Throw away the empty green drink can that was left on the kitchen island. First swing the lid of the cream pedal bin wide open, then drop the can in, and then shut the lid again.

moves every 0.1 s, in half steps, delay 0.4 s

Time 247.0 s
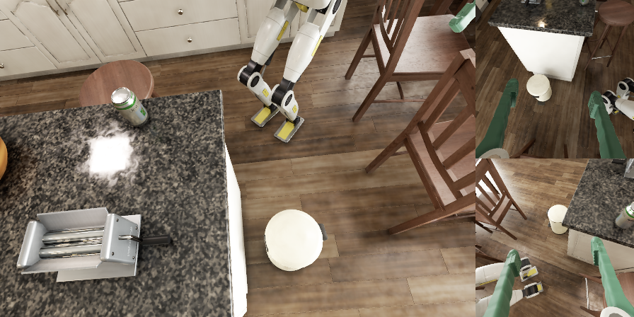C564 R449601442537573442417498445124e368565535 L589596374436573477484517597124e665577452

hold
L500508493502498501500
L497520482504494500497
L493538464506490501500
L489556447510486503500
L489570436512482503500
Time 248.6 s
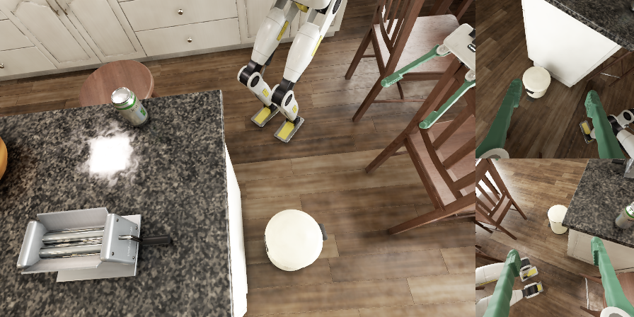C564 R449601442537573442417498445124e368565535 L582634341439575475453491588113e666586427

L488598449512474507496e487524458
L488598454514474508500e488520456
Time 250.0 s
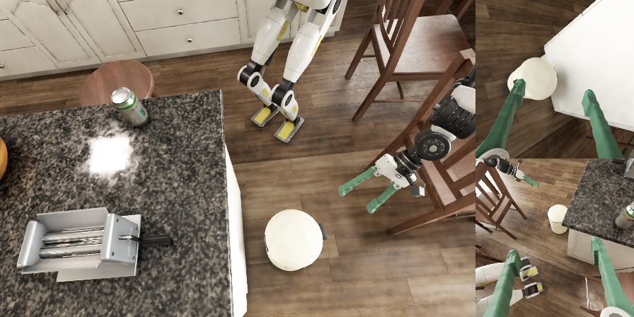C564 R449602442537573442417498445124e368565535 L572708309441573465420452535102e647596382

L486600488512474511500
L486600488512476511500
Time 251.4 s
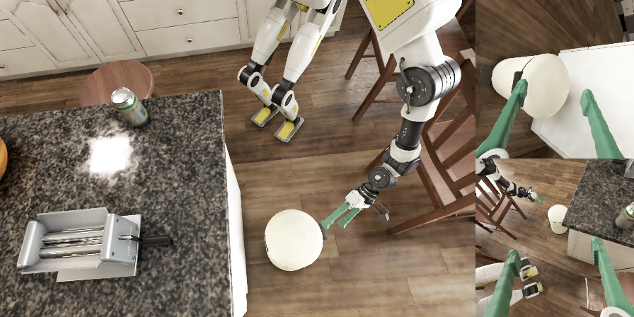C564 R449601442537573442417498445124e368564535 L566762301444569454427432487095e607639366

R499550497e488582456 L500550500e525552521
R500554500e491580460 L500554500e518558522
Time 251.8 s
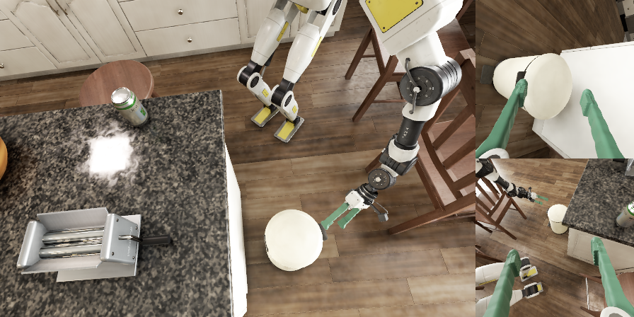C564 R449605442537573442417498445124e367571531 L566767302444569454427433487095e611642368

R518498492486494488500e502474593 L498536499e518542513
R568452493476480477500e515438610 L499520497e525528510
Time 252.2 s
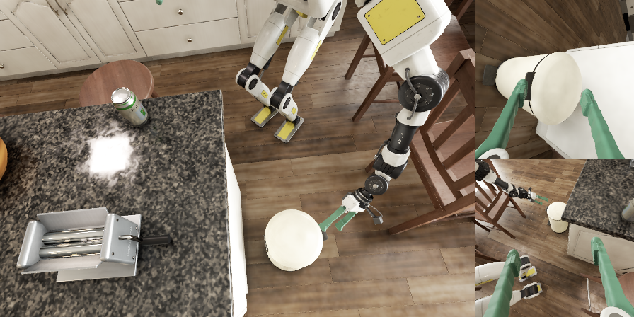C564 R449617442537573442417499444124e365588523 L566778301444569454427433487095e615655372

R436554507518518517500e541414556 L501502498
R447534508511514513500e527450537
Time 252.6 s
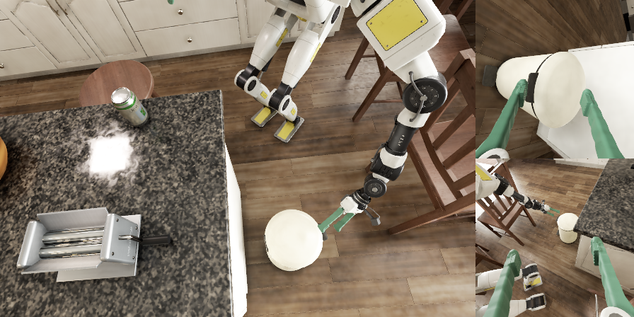C564 R457615441546566441421500438124e367578538 L566781301444569454427432487095e619662375

L492524498
L485540498
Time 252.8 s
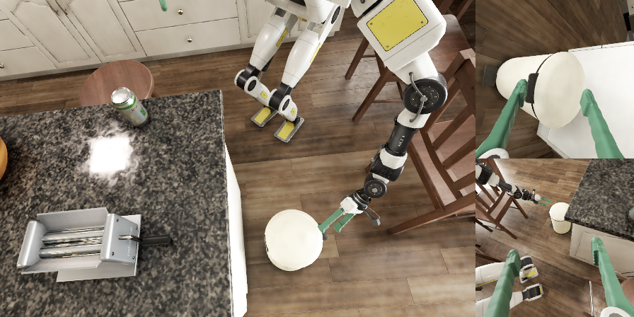C564 R450621442538573442417499444124e372569544 L566782301444569454427432487095e619662375

L480556498
L477562496498500499500
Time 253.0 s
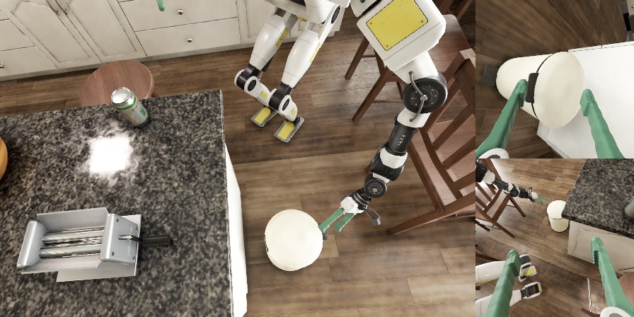C564 R449621442537573442417499445124e373567546 L566782301444569454427433487095e619662375

L471556497
L472542496
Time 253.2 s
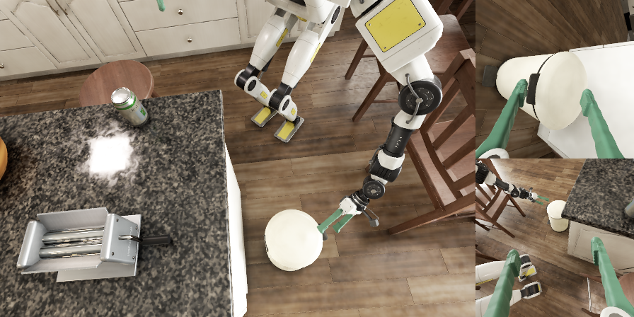C564 R449621442537573443417498445124e373567546 L565785301444569454427432487095e617664375

L479530497
L485514498
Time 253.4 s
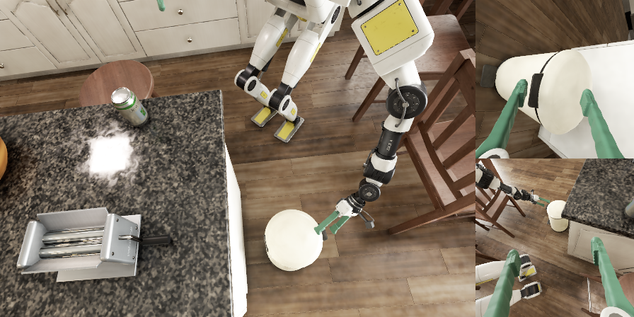C564 R449621442537573443417498445124e373567546 L563790300444569454428432487095e611670377

L494494499
L498474499501500498500
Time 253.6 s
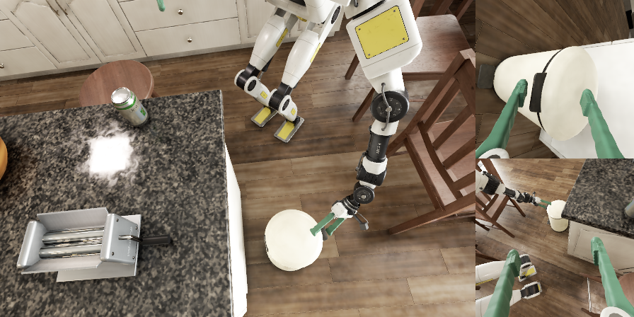C564 R449621442537573443417498445124e373567546 L559797300444569454427432488095e603678379

L500456500
L496444500501502498497
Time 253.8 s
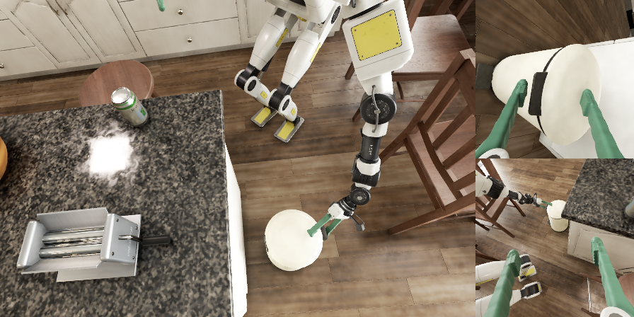C564 R449621442537573443417498445124e373567546 L557800300444569454427432488095e596682380

L489430498504502498500
L481418496504502498500
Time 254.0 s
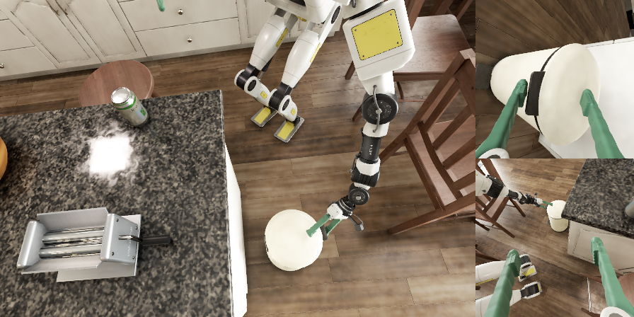C564 R449621442537573443417498445124e373567546 L556798299444569454427433487095e597681380

L472408496503504499485
L466404494504504498464
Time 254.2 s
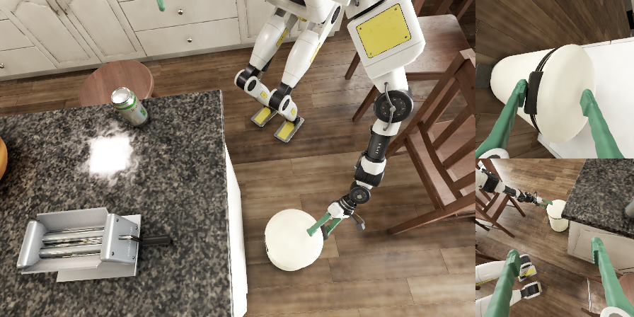C564 R449621442537573443417498445124e373567546 L556793300445570454426433487095e604675377

L454404492504504498500e524422470
L441408489504504498462
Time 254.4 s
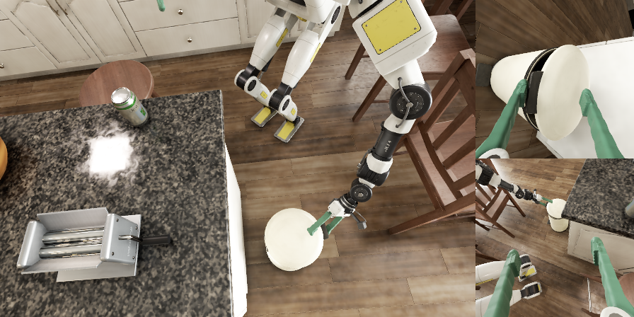C564 R449621442537573443417498445124e373567546 L555785299446571455425435486092e611667373

L433416489505504496500
L425424487505504496487
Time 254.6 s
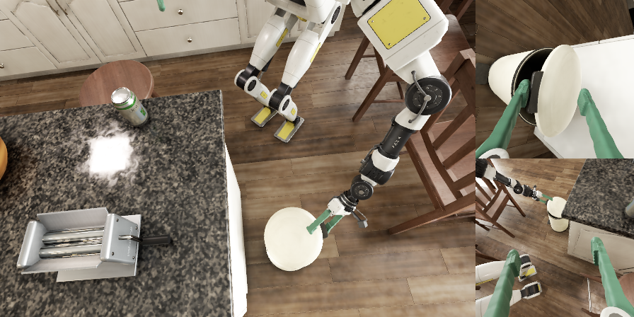C564 R449621442537573443417498445124e373567546 L554777299447572456424436487085e617658370

L417434484505502496500
L411444483505502496500
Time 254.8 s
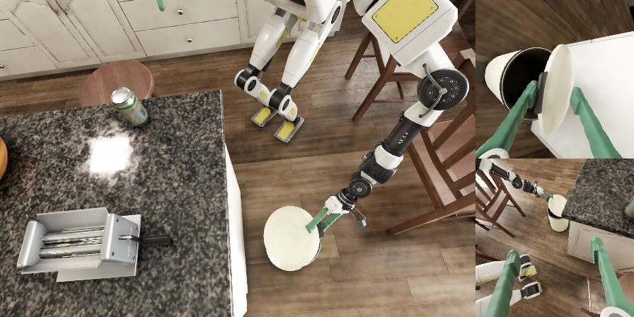C564 R449621442537573443417498445124e373567546 L548764298448574458423438487050e621649367

L402456482505502496500
L397468482505502496500
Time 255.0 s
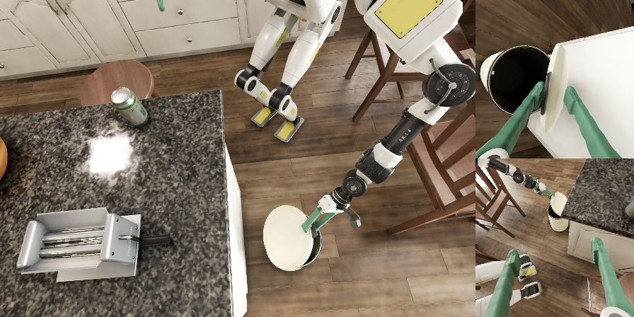C564 R449621442537573443417498445124e373567546 L542757297449575459422439487034e621643365

L397482482505502496500
L402492482503502495505
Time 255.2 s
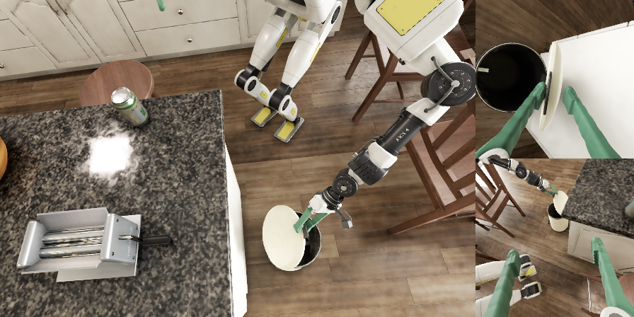C564 R449621442537573443417498445124e373567546 L531748296450577461420442486030e619641362

L418496485
L439498490501500498506
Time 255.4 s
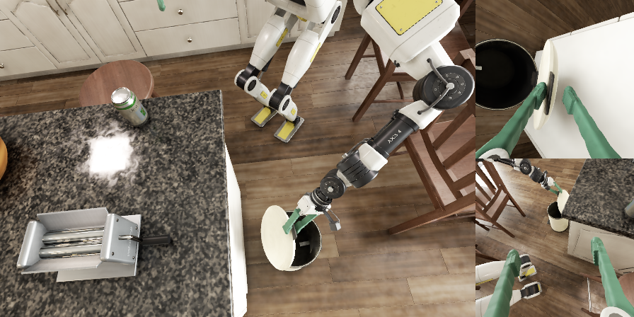C564 R449621442537573443417498445124e373567546 L521743294451579462419443486030e614641360

L456500493501500498500e454504487
L466500494501500498500
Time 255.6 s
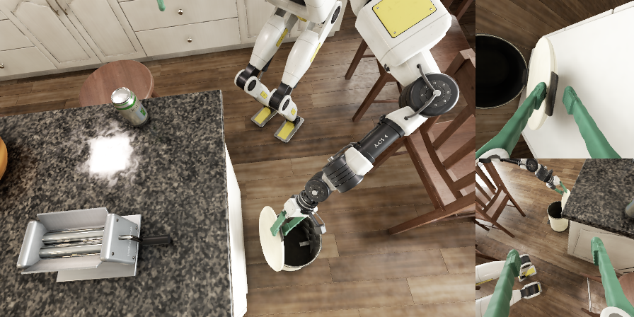C564 R449621442537573443417498445124e373567546 L510742292452580464418445486030e607644357

L477502496
R500500500 L485504498
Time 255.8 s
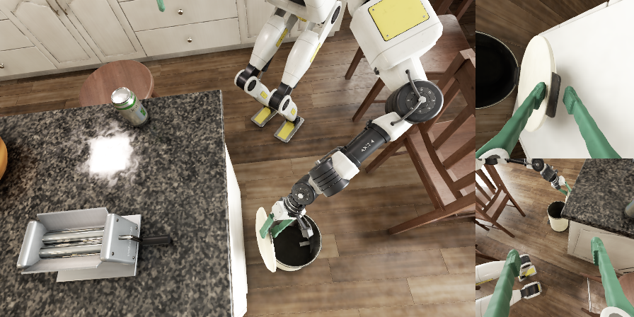C564 R449621442537573443417498445124e373567546 L502741290453581465417446486036e599647354

L492502498
hold
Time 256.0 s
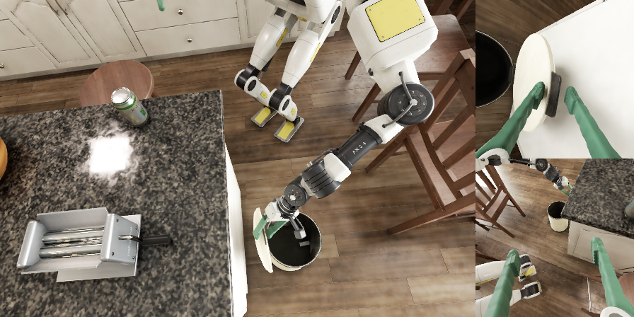C564 R449621442537573443417498445124e373566546 L497741290454582465417447486036e593647353

hold
L502482501500500500507
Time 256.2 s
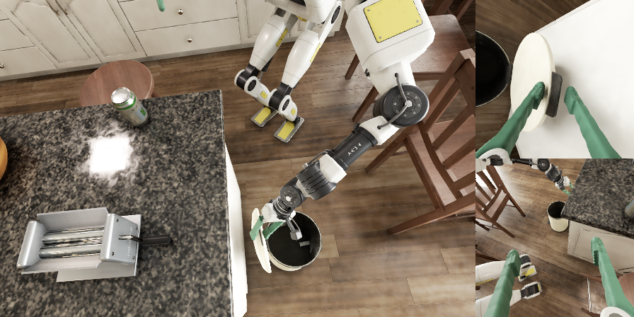C564 R449621442537573443417498445124e373566546 L495741289454582466417447485036e590648352

L503462502500500500520
L504436500
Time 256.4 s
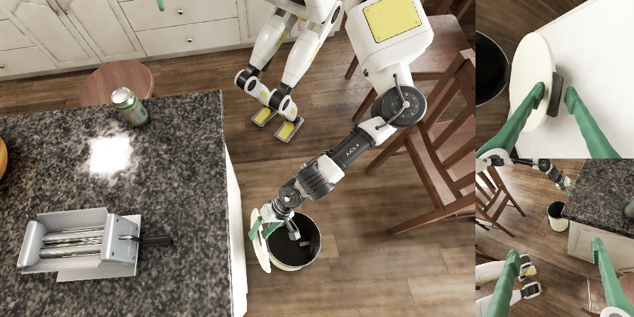C564 R449621442537573443417498445124e373567546 L494742289454582466417447485036e589648352

L506416501500504500527
L512402495495510497500
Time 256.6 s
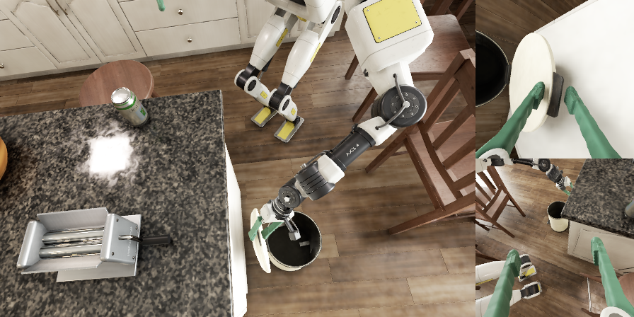C564 R449621442537573443417498445124e373567546 L494741289454582466417447485036e589648352

L517394491489518496509
L520392489487524495500
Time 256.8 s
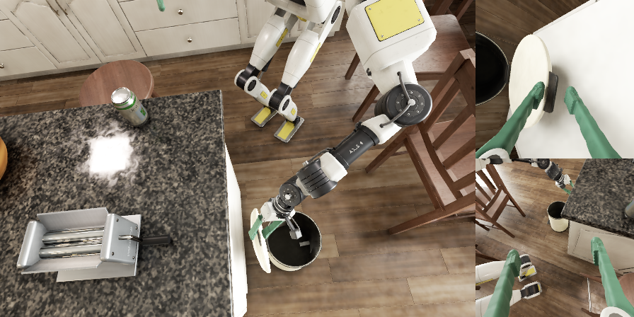C564 R449621442537573443417498445124e373567546 L495736289454582465417447485040e591646352

L524392486484526495505
L524394486484528495500
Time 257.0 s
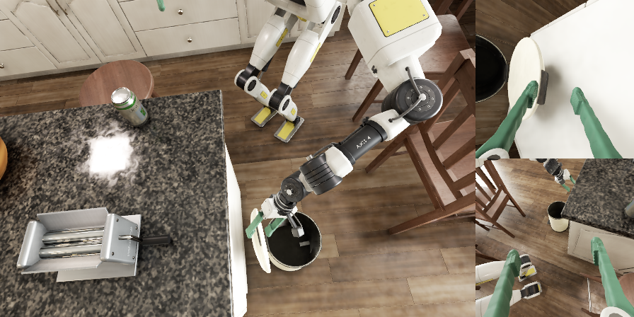C564 R449621442537573443417498445124e373567546 L496726289453581465416447488064e594642351

L523394488484528495505e530448501
L521394487484526495500
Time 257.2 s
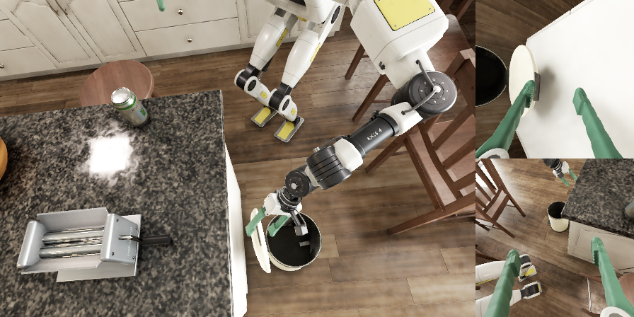C564 R449621442537573443417498445124e373567546 L498714288452580465415448497068e598637351

L521394487484526495505
L520394489482528494500
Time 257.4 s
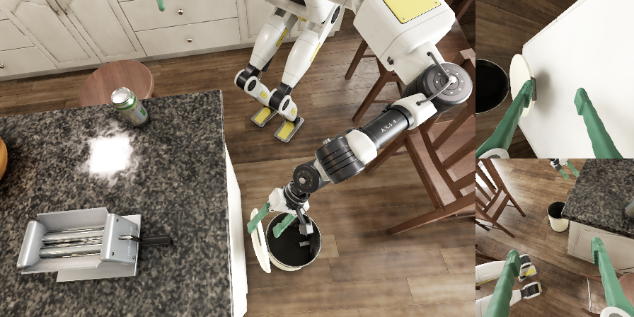C564 R449621442537573443417498445124e373567546 L501702287450579464414450509073e602631351

L519392490482528494506
L513392498482528494500
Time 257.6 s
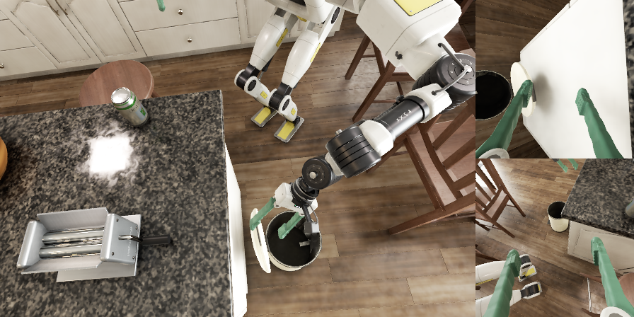C564 R449621442537573443417498445124e373567546 L503690285448578465415452521078e606626351

L506392506482530494506
L494394518482530494500
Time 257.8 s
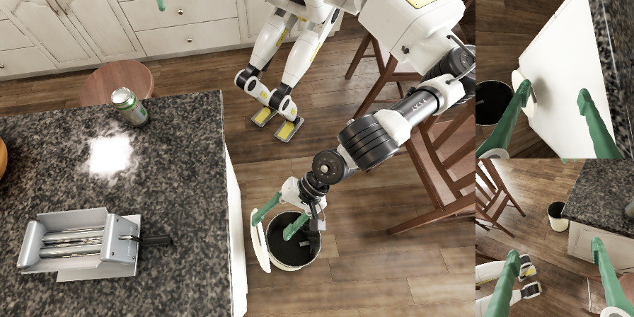C564 R449621442537573443417498445124e373567546 L506678284446576465417456533083e609621351

L480400530482530492505e487464495
L464412546483528493500
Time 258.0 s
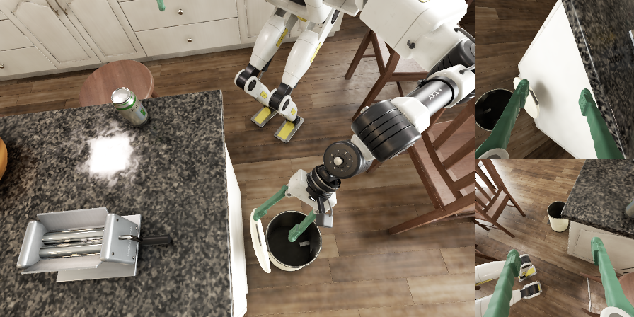C564 R449621442537573443417498445124e373567546 L508666283443575465420460545089e611617352

L450424559485524494504
L439444569487520495500
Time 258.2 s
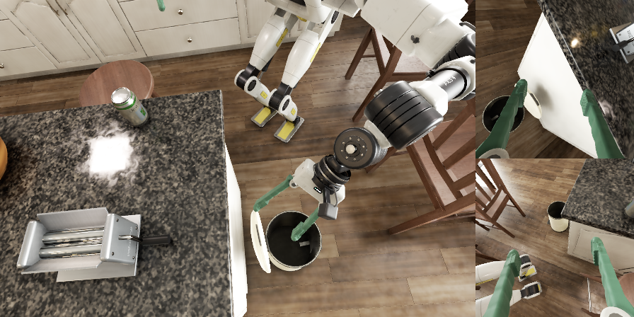C564 R449621442537573443417498445124e373567546 L508657284441574466424464554095e611614352

L432460574489518496503e469474489
L428476576490516497500e469466489
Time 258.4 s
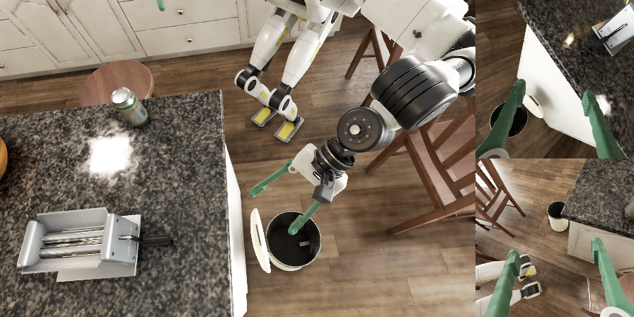C564 R449621442537573443417498445124e373566546 L505643288439573468431472567100e610610351

L426484580492512498500e463468488
L425492582495510497500e456470488
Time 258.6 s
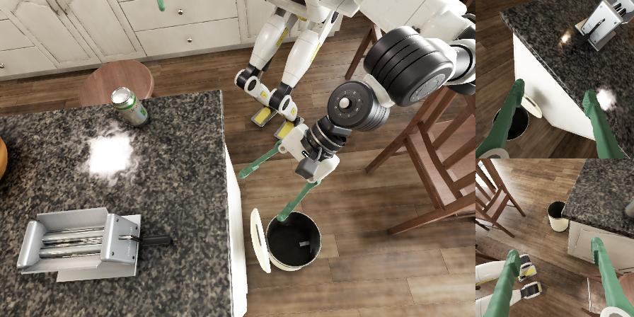C564 R449621442537573443417498445124e373566546 L499635295438572469437477574104e607607350

L424496581497508498505e448466491
L425502579497508498500e441470489
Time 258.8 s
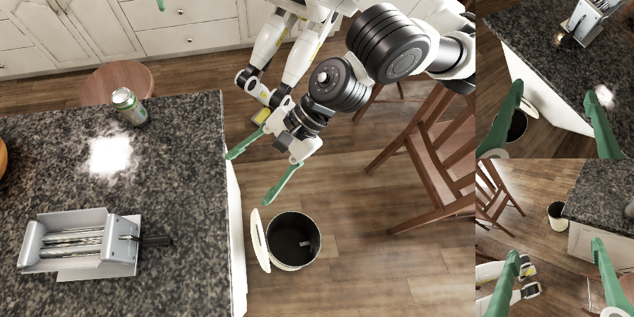C564 R449621442537573443417498445124e373566546 L491631304437572470442482579107e603604348

L425502579495508497500e436466491
L425502579495508497500e430462494
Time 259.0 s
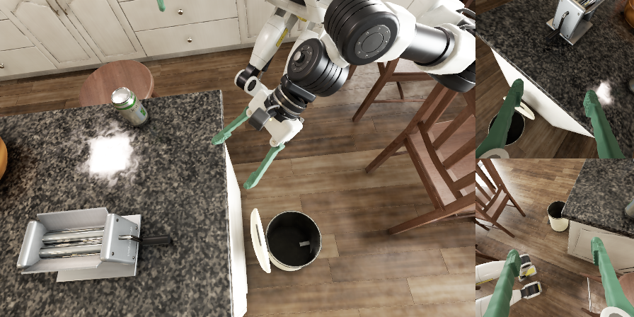C564 R449621442537573443417498445124e373567546 L483630313437572470445485582107e599601347

L424500581497508498504e426464496
L425500582496508500500e416464502
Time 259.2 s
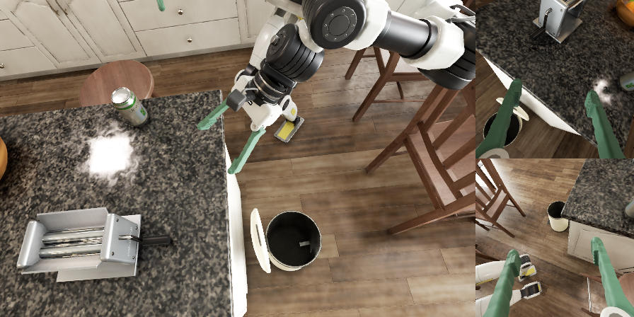C564 R449621442537573443417498445124e373567546 L477630320437572471446486583112e593597346

L425500582494508499500e413460507
L425500579495506497500e408462512
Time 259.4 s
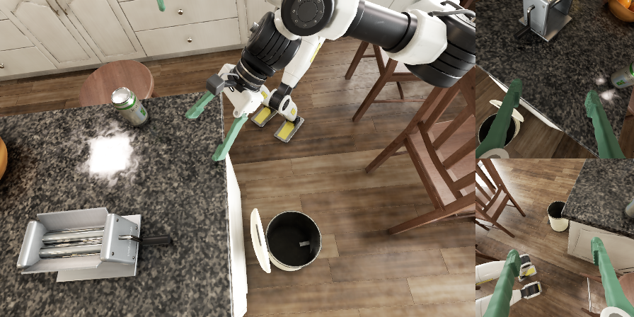C564 R449621442537573443417498445124e373567546 L466630330437572471449489585112e586593345

L425500579497506498505e403472516
L425502582497508498500e410462524
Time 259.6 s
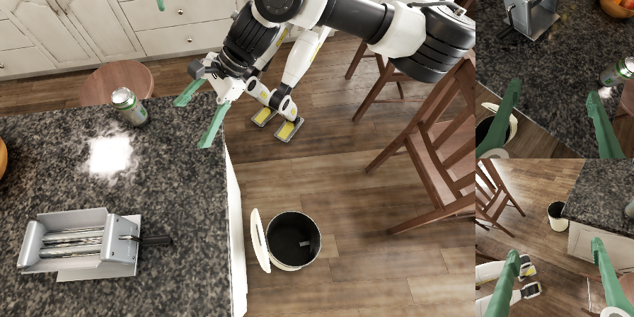C564 R449621442537573443417498445124e373566546 L457630339437572472451491587116e577589344

L426500580494508499500e414452533
L433498572494508499500e417462535
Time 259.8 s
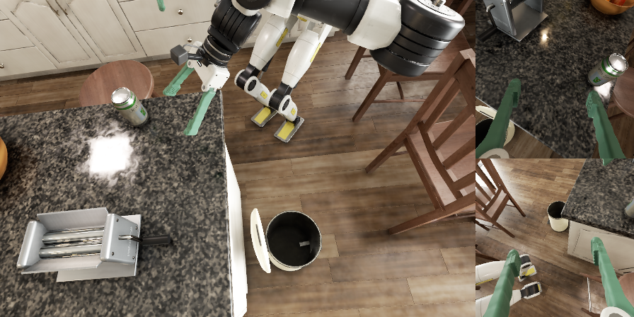C564 R449621442537573443417498445124e373566546 L449630348436572472454494588116e568585345

L441500563497506498500e426478531
L457500547498504499500
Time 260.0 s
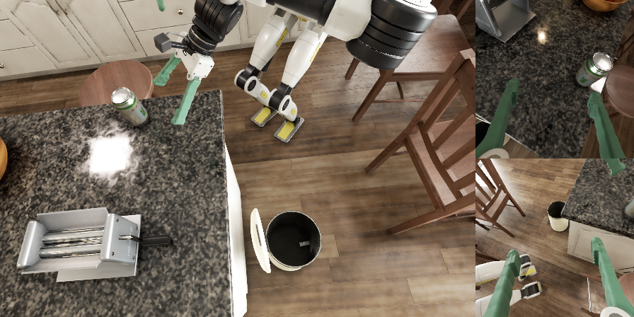C564 R449621442537573443417498445124e373567546 L443630355437572472455495589121e557581347

L472500528
L488498514499502502500
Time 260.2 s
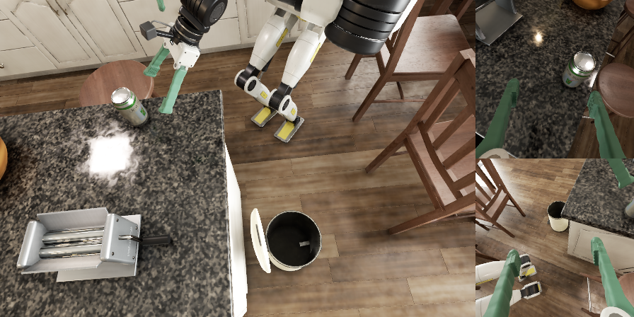C564 R449621442537573443417498445124e373566546 L432631366436572472458498591121e547576350

hold
hold
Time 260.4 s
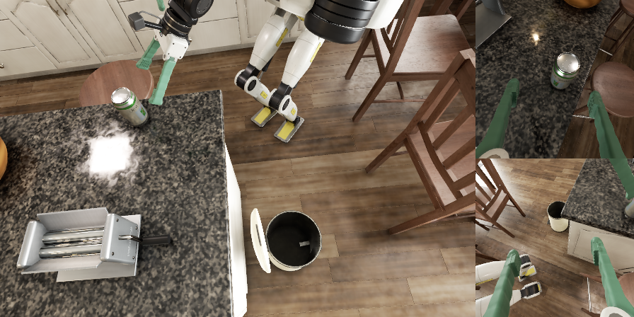C564 R449621442537573443417498445124e373566546 L426631372437572473460499592121e538573354

hold
L489512496
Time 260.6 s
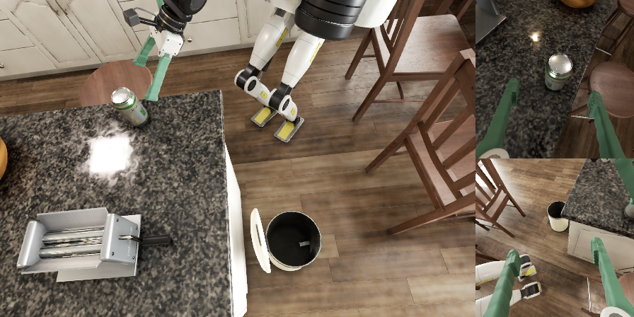C564 R449621442537573443417498445124e373566546 L424630375436572473461500592121e534572356

L475522490
L461534487
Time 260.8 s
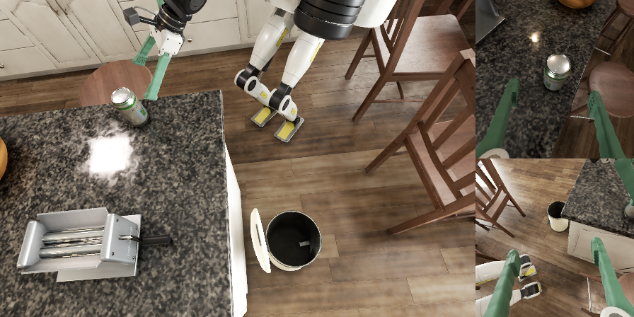C564 R449621442537573443417498445124e373566546 L424630375436572473461500592121e533572356

L452544484500500500493
L450548483
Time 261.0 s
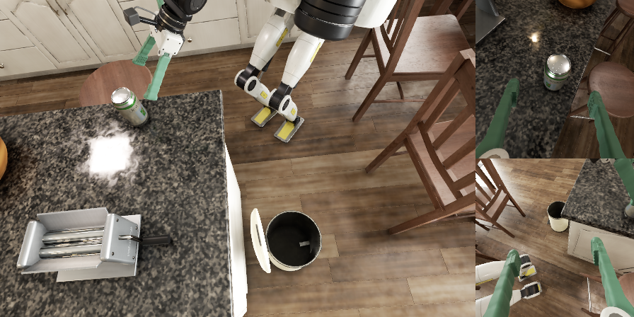C564 R449621442537573443417498445124e373566546 L423630375436572473461500592121e533572356

L455546481500502500483
L461544484
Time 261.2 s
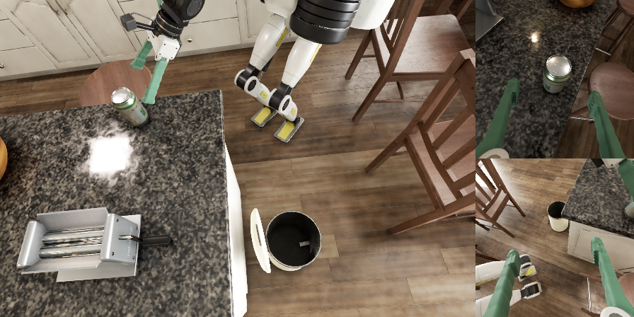C564 R449621442537573443417498445124e373566546 L420634374436572473461500592121e532574356

L462540485499500502494
L469532489
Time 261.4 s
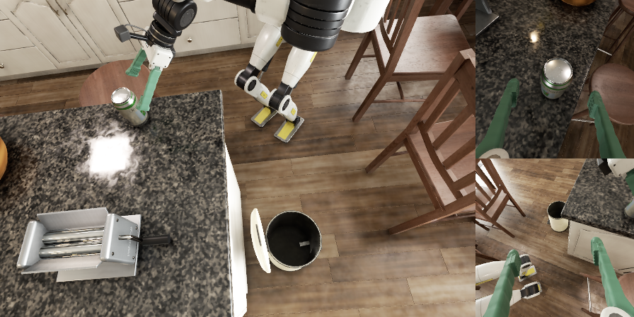C564 R449621442537573443417498445124e373566546 L414639372436572473461500592119e528578357

L479524492
L490512497
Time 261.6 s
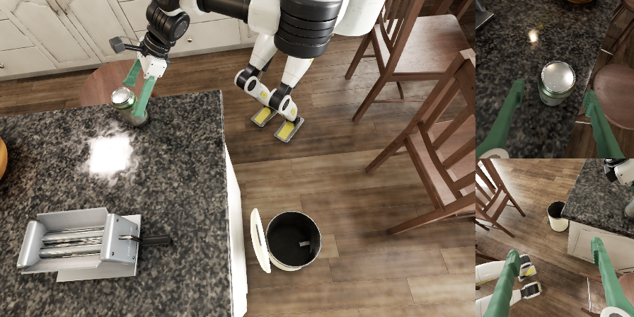C564 R449621442537573443417498445124e373566546 L410644370436573474462500592104e524581357

hold
hold
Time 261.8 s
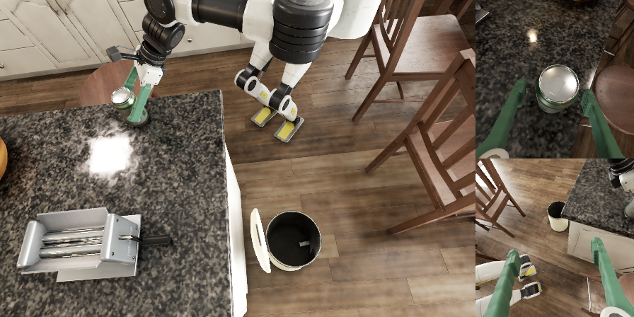C564 R449621442537573443417498445124e373566546 L406648368436572474462500592099e521585357

L500500500500500500463
hold
